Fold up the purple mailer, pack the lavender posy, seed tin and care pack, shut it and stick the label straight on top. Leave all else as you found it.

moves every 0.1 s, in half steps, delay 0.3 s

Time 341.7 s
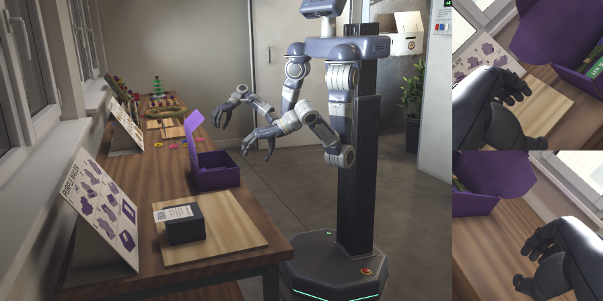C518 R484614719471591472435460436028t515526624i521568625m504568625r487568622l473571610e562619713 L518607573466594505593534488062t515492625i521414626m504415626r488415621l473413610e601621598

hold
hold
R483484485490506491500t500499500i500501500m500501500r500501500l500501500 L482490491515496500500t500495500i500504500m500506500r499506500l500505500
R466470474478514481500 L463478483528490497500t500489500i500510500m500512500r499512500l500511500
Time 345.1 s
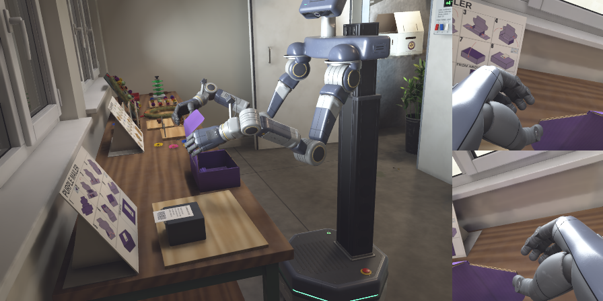C518 R443592674494557418401490501030t515524624i521569625m504569625r487570622l473572609e537607703 L466592572460557572590510543030t515476625i521431625m504431625r487430621l472428609e568608578

R510518472t500504500i500495500m500496500r500495500l500494500 L498520531t500497500i500504500m500505500r500505500l500505500
R510518472t500504500i500495500m500496500r500495500l500494500 L496520530t500498500r500505500l500505500
R507518475t500504500i500495500m500496500r500495500l500494500 L496518528t500498500i500504500m500505500r500505500l500505500
R504512485t500504500i500494500m500496500r500495500l500494500 L498508516t499497500i500504500m500505500r500505500l500505500
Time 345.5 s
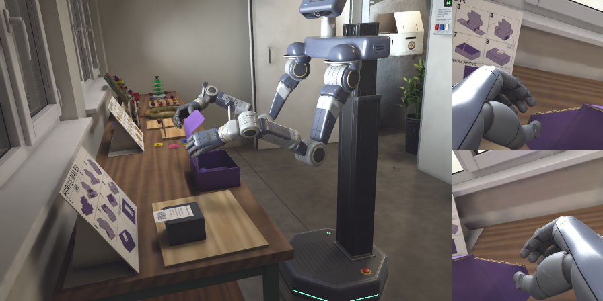C518 R444596669494557418400490501020t515529624i521564625m504565625r487564622l472567610e539609702 L465595577460557572590510543020t515470624i521435625m504435625r487436621l472433609e570610580

Rt500504500i501495500m500496500r500495500l500494500 L500502506i500504500m500505500r500505500l500505500
Rt500504500i500494500m500496500r500495500l500494500 Lt500497500i500504500m500505500r500505500l500505500
Rt500504500i500494500m500495500r500495500l500495500 Lt500497500i500504500m500505500r500505500l500505500
Rt500505500m500495500r500495500 Lt500496500i500504500m500505500r500505500l500505500
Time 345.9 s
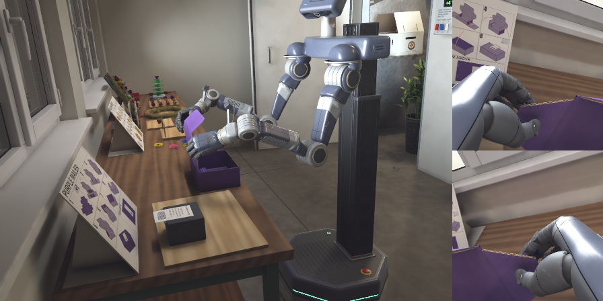C518 R445599665494557418401490501010t515534624i521558626m504560625r487558622l472559610e542611701 L464599582460557572590510543011t515467624i521440625m504442625r487442622l472440609e571611583

Rt500501500i500497499m500495500r500499500 Li500504500m500504500
Rt500502499i500497499m500498500r500499499l500499500 Li500505500r500501500
Rt500507497i500494498m500500499r501498499l500496500 Lt500501500i500505500m500500499
Rt501513496i499492498m500500499 Lt500496499i500501499m500502499r501502499l500503500
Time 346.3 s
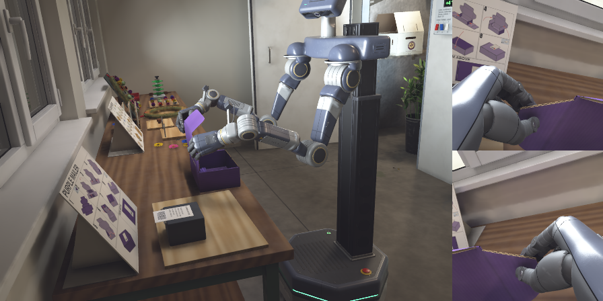C518 R445599665494557418401490501001t515537625i521553626m504554625r487553622l472553610e542611701 L464599582460557572590510543002t515464624i521445625m504448626r487448622l472447609e571611583

Rt501516494i499490496m500498498 Lt501490497i499502498m500503498
Lt502485495i499504497m500504498
Rt501515495r500498499 Lm500504498
Li500505498r500502499
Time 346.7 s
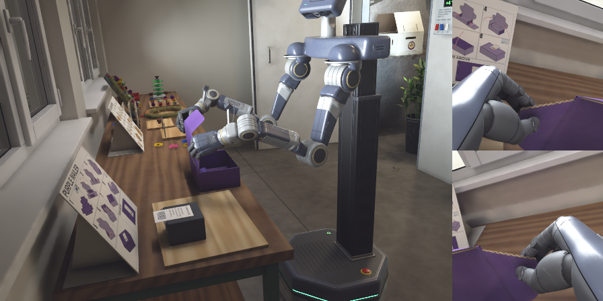C518 R445599665494557418401490501000t515538624i521552626m504553624r488553622l472549610e542611701 L464599582460557572590510543000t515463624i521448625m504448625r488448622l472449609e571611583

Lt501487496m501505498
R510498501501508498500 L509498505501490498500
R523498500501524496500 L520498510501476496500
R534498499499534496500 L529498514503466497500
R536498498499536496500 L532498519503464497500
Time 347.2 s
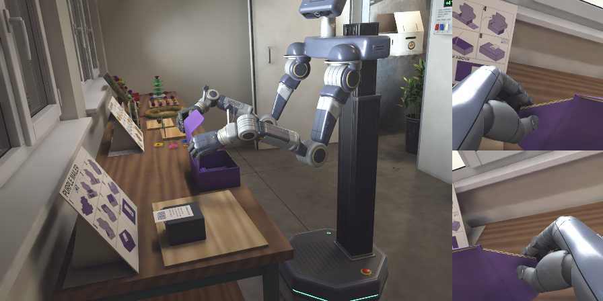C518 R445599665494557418400490501000t515539624i521552626m504553624r487553622l472549610e542611701 L464599582460557572590510543000t515462624i521448624m504448625r487448622l472450609e571611583

R535500495499536496500 L530500521504464495500
R533500493498536493500 L525500523505464495500
R533500486494536490500 L524500527508464494500
R531502484493536490500 L521502529510464493500
